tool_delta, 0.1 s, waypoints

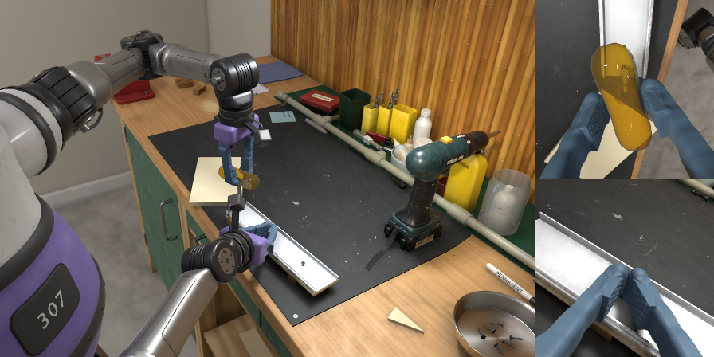R 0 607 727, 45 36 82, 88 -1 -48, 0. L -61 525 814, 0 100 -1, -59 -1 -81, 30. Camera 1513, 0 55 83, 100 0 0

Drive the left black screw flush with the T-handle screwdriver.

R487500505500498501500 L500499507498499606471
